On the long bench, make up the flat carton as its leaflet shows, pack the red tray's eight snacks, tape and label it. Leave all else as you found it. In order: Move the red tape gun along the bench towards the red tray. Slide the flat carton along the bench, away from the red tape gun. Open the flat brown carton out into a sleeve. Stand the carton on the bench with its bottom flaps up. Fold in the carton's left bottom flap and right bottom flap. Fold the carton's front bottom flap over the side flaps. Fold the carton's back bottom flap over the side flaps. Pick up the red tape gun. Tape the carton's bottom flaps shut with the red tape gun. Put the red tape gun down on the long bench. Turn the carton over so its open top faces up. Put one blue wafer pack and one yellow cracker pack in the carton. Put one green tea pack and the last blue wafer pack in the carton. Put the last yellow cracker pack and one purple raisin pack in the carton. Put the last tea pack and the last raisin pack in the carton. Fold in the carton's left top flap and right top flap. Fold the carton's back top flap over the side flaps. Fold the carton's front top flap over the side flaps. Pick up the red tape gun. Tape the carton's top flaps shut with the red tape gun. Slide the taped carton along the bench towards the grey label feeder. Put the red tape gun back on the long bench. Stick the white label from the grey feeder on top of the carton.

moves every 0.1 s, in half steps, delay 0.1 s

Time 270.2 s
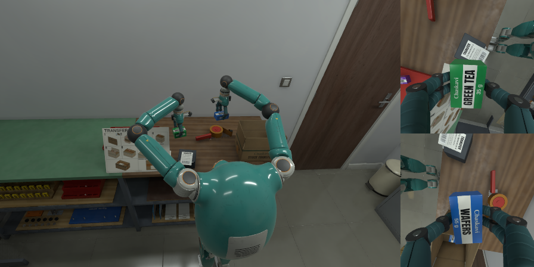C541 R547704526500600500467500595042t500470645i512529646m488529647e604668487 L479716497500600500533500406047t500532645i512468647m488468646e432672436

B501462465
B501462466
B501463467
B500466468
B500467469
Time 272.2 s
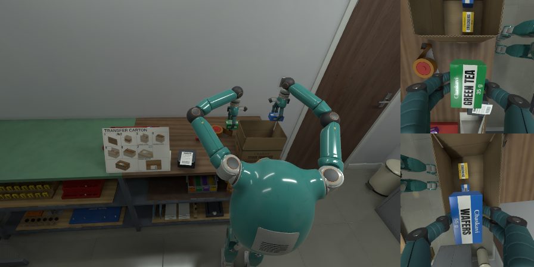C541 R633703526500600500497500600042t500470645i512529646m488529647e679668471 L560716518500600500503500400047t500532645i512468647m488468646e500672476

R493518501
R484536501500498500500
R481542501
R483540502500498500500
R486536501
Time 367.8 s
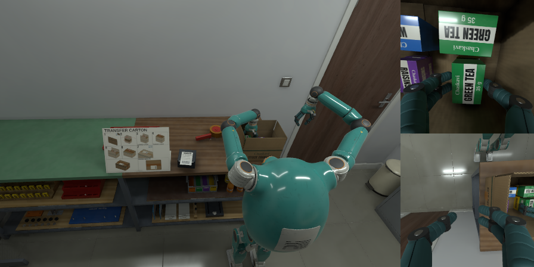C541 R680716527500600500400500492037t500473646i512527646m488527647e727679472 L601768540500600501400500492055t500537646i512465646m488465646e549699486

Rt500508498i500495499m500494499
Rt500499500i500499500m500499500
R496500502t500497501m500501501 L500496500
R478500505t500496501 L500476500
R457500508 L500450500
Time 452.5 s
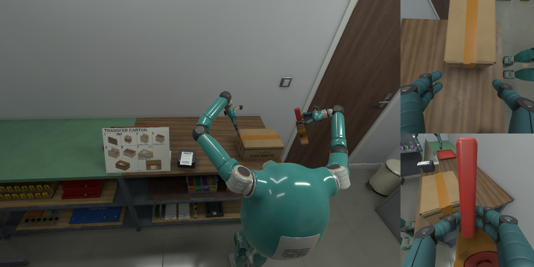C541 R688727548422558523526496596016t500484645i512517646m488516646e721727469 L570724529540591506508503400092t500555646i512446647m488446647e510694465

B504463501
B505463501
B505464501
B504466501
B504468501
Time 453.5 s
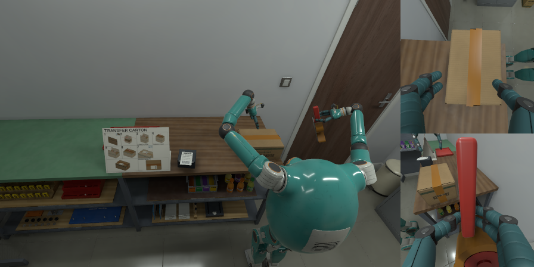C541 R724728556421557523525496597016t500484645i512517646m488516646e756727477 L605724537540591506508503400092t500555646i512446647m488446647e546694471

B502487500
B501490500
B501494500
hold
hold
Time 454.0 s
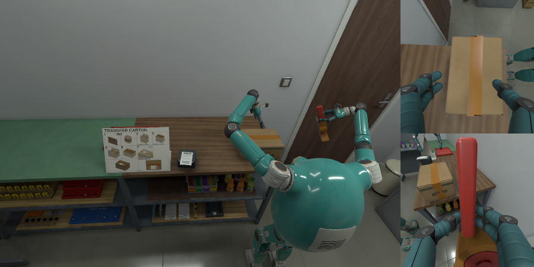C541 R730728558421557523525496597016t500484645i512517646m488516646e763727478 L612724538540591506508503400092t500555646i512446647m488446647e552694473

hold
hold
hold
hold
hold
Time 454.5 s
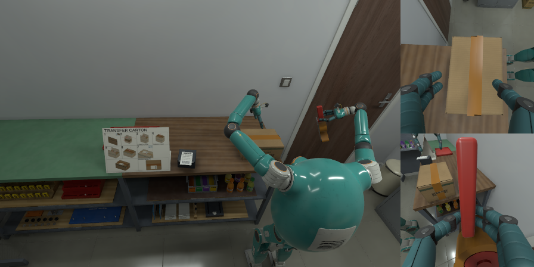C541 R730727558421557523525496597016t500484645i512517646m488516646e763727478 L612724538540591506508503400092t500555646i512446647m488446647e552694473

L520504498501500506500
L544510497503502513500
L565516496502502520500
Rt500525488m500475487 L578518496504502524500
L589520495504502527500
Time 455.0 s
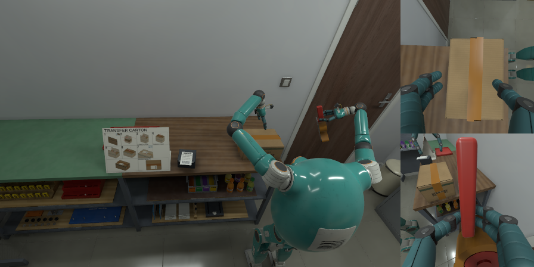C541 R730727558421558523525496597016t500484645i512517646m488516646e763728478 L620726538532594507507505400092t500555646i512446647m488446647e558692476

L593522493504502529500
L595524495504504529500
L598524494504504529500e612480524
L599524496504502529500e623480517
L598526494507502529500
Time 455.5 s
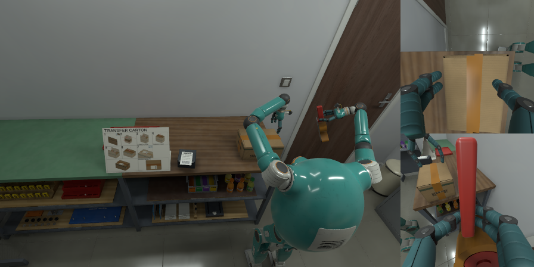C541 R730728558421558523525496597016t500483645i512516646m488516646e763727478 L645733536506599510502510400092t500555646i512446647m488446647e584688485

L588540494506504528500
L576552495504504524500
L549572496503502515500
L520584498502500507500
L501582498
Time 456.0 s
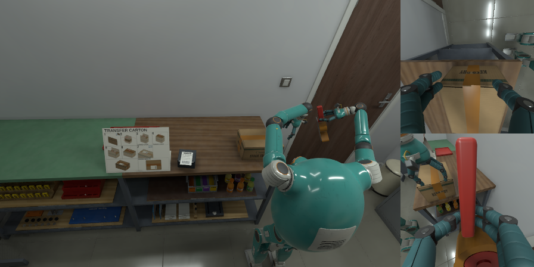C541 R730727558421557523525496597016t500483645i512516646m488516646e763728478 L667746535482597514497513401092t500555646i512446647m488446647e615691485

L496574499
L494564498e493528502
L491552498
L486534499
L481522498
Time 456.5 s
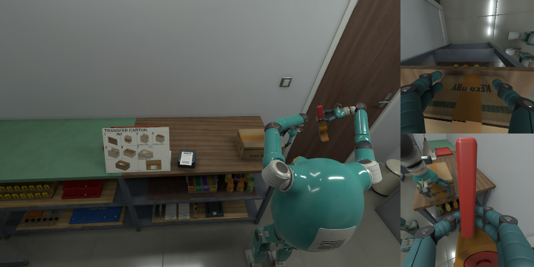C541 R730727558421557523525496597016t500483645i512516646m488516646e763727478 L666765535482597514497514401092t500555646i512446647m488446647e614701486

L486510499
hold
hold
hold
hold
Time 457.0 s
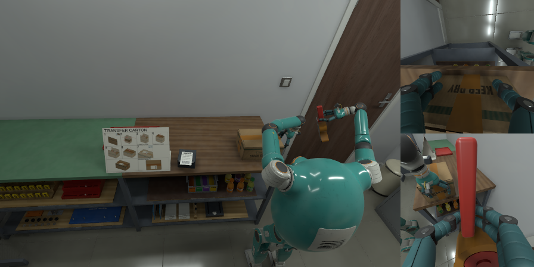C541 R730727558421557523525496597016t500483645i512516646m488516646e763727478 L663768535482597514497514401092t500555646i512446647m488446647e611703487

L488498498
L478498498
L476500498
L474500497
L464500497
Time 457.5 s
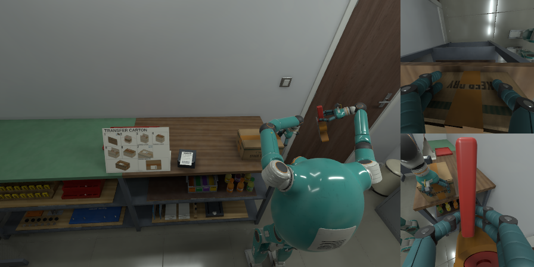C541 R730727558421557523525496597016t500483645i512516646m488516646e763727478 L660768535482597514497514401092t500555646i512446647m488446647e607703487

L453500498
L443500497
L434500495
Rm500475486 L433500494e436490497
L435500494e441488493
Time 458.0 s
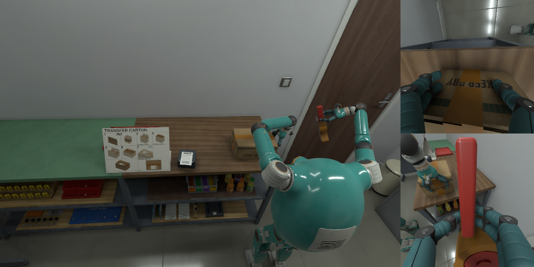C541 R730728558421557523525496597016t500483645i512516646m488516646e763727478 L646768534482597514497514401092t500555646i512446647m488446647e593702487

L435500494
L433500494m500500499
L434500495
L434500495
L434498495m500501500
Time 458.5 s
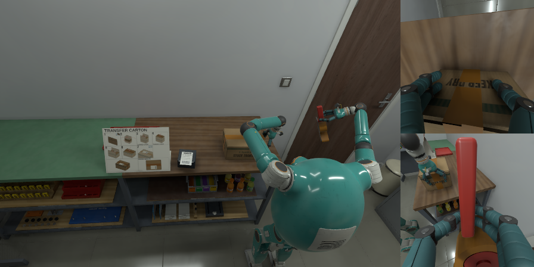C541 R730728558421557523525496597016t500483645i512516646m488516646e763727478 L628768532482597514497514401092t500555646i512446647m488446646e576701485

L435498494
L435500494e450490480
L434500495
L434500495
L435500494
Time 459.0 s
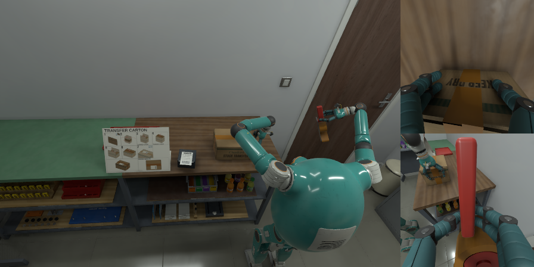C541 R730728558421557523525496597016t500483645i512516646m488516646e763728478 L610768531482597514497514401092t500555646i512446647m488446646e561699479

L440500495
L447500496
L458500497m500501501
L471498497
L498490499
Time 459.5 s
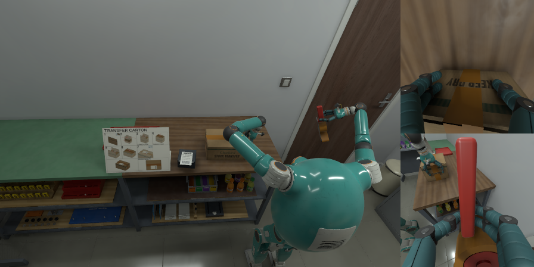C541 R730727558421557523525496597016t500483645i512516646m488516646e763728478 L595768530482597514497514401092t500555646i512446647m488446646e551699472

L517478501
L524456502
L517438501m500499500e512464504
L507420501e507454498
L496410499
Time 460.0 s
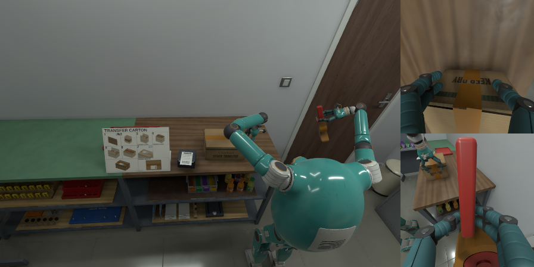C541 R730728558421557523525496597016t500483645i512516646m488516646e763728478 L598759530482597514497514401092t500555646i512446647m488447647e552694473

L478410498499500494500
L461416497500498487500
L441430493499496479500
L427442492501496473500
L424454492501496473500
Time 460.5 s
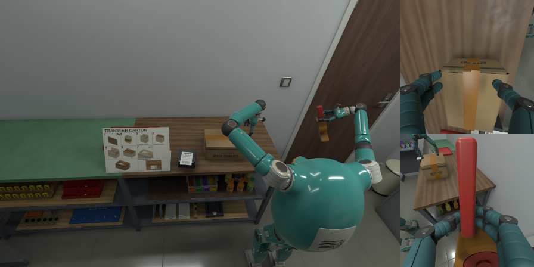C541 R730728558421557523525496597016t500483645i512516646m488516646e763728478 L590736529491599514500514401092t500555646i512446647m488446647e545684466

L427460492500496474500
L435468494499498476500e465494454
L444472496501498480500
L455476495500498484500
L465482495500498487500
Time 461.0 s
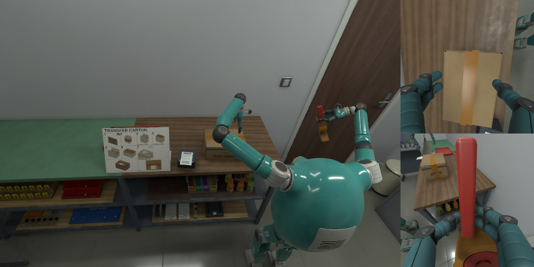C541 R730727558421557523525496597016t500483645i512516646m488516646e763727478 L572725527514598515506514401092t500555646i512446647m488446647e534683452

L481490498
hold
hold
hold
hold
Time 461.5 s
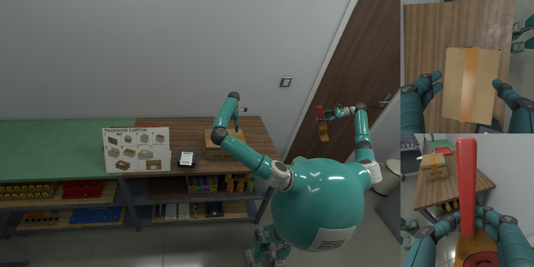C541 R730728558421557523525496597016t500483645i512516646m488516646e763727478 L567723527520597515508514401092t500555646i512446647m488446647e532683449

B500502505
B499506518
B498512535
B497517550
B496519558
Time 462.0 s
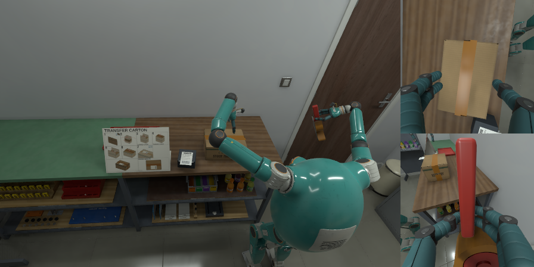C541 R720728561420557519520496598016t500483645i512516646m488516646e756727483 L559723521518597516513514402092t500555646i512446647m488446647e527683442

B496519557
B497516550
B498512536
B499506518
B501503510
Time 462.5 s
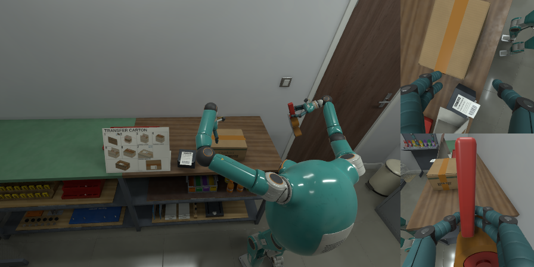C541 R678727566418558503500496600016t500483645i512516646m488516646e730727498 L528723496515597520532514406092t500555646i512446647m488446647e513683412

B505505520
B509510538
B512514553
B513517559
B512516557
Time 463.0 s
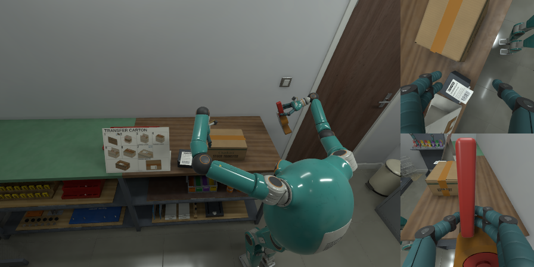C541 R654728571418557493489496599016t500483645i512516646m488515646e713727508 L514723484512597521542514410092t500555646i512446647m488446647e508683399

B510514549
B508509535
B504504516
hold
L504498500500500500500
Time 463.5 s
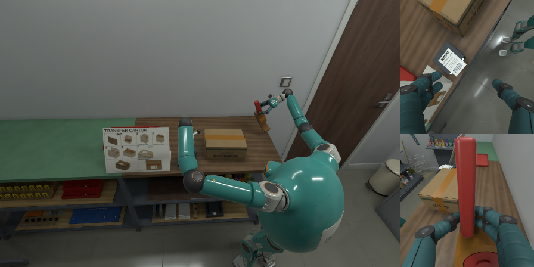C541 R619727572421558480474496596016t500483645i512516646m488515646e687727520 L493723464510597523556514418092t500555646i512446647m488446647e502683379

hold
hold
hold
hold
hold
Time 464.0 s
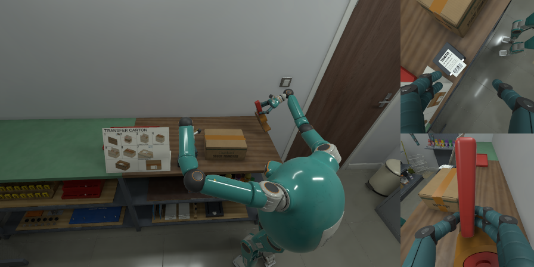C541 R620728572420558481474496597016t500483645i512516646m488515646e688727520 L494723465510597523556514418092t500555646i512446647m488446647e502683380

R490512495502502499500
R476530492
R478542493500502500500
R490544495
R497538499
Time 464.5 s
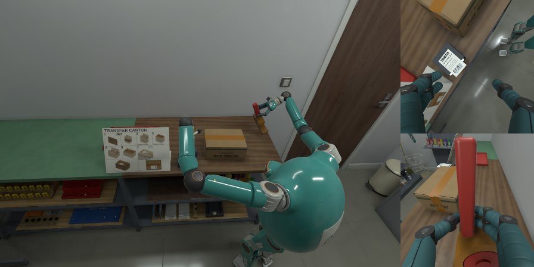C541 R616733571420557482475496597016t500483645i512516646m488515646e687732518 L494723465510597523556514418092t500555646i512446647m488446647e502684380

R497530499502500499500
R486520492503490492500
R474514482505478485500
R468508478507472484500
R473510474507470484500i500479491m500475486
